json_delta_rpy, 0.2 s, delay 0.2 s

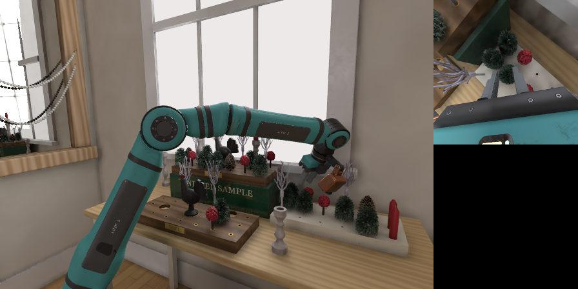R 750 -423 163, 25 44 -86, 87 -50 0, 30. Camera -162 -694 445, 78 60 -15, 61 -79 -2

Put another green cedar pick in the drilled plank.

{}
